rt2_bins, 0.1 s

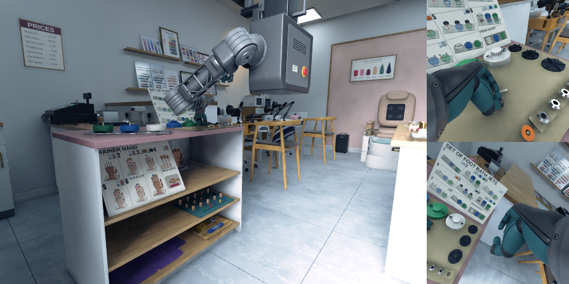R 544 -333 1102, 1 0 -100, 100 -1 1, 11, tips 17 29 107, 17 65 108, 7 44 74, -10 40 66. L 540 -101 802, -13 -41 -90, -95 30 0, 0, tips 18 -37 105, 19 -53 107, 7 -44 68, -10 -41 60. Base. Camera -438 948 916, 65 -75 -15, -76 -65 0

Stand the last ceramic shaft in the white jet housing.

0 128 128 128 128 128 128 226 128 128 128 128 128 128 128 128 128 128 128 128 128 128 131 128 128 128 255 128 128 128 128 128 128 128 128 128 128 127 127 128 128 128
